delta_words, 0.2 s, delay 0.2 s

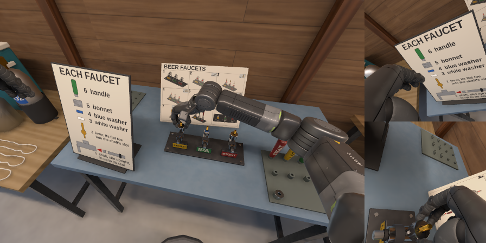R -3 492 457, 1 100 -1, -75 1 66, 16, tips 7 31 123, 26 63 125, 5 61 124, -10 40 60, -21 40 54. L -323 196 221, 0 100 0, 16 0 -99, 96, tips 15 12 123, 21 -106 124, 4 -106 125, -13 -107 122, -28 -104 102. Base. Head -9 45. Camera 619, 0 71 70, 100 0 0

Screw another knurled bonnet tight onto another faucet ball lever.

R right 1 up 1 away 2 cw 50 close 4t511502500i497497499m501501501r500501497l500501497 L right 3 up 1 away 1 tipaway 0 B500500500
